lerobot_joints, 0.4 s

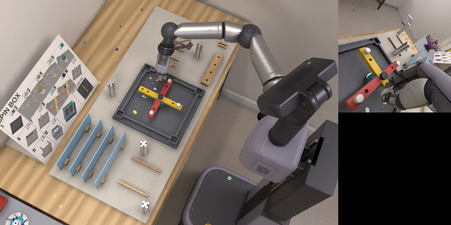R joints 93 51 78 74 -49 -74 -84, 518 -181 151, -1 -1 -100, -14 99 -1, 7, tips 13 30 105, 20 50 106, 5 49 106, -8 35 49. Torso joints 797. Base. Camera 227 587 1608, 13 -40 -91, -90 -43 6
{"j1.pos": 92.8, "j2.pos": 50.9, "j3.pos": 77.7, "j4.pos": 74.3, "j5.pos": -48.6, "j6.pos": -74.3, "j7.pos": -83.6, "grip.pos": 8, "thumb_x.pos": 12.8, "thumb_y.pos": 30.2, "thumb_z.pos": 105.3, "index_x.pos": 20.2, "index_y.pos": 49.7, "index_z.pos": 106.1, "middle_x.pos": 5.4, "middle_y.pos": 49.4, "middle_z.pos": 105.5, "ring_x.pos": -8.0, "ring_y.pos": 34.9, "ring_z.pos": 48.8, "t1.pos": 797.4, "forward.pos": 0.0, "left.pos": 0.0, "turn_left.pos": 0.0}

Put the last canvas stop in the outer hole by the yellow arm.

{"j1.pos": 89.3, "j2.pos": 35.2, "j3.pos": 77.2, "j4.pos": 57.2, "j5.pos": -46.5, "j6.pos": -68.0, "j7.pos": -79.3, "grip.pos": 0, "thumb_x.pos": 12.9, "thumb_y.pos": 39.3, "thumb_z.pos": 102.0, "index_x.pos": 19.2, "index_y.pos": 45.1, "index_z.pos": 104.3, "middle_x.pos": 5.2, "middle_y.pos": 45.0, "middle_z.pos": 103.7, "ring_x.pos": -8.0, "ring_y.pos": 35.0, "ring_z.pos": 48.7, "t1.pos": 797.4, "forward.pos": 0.1, "left.pos": -0.2, "turn_left.pos": 0.0}
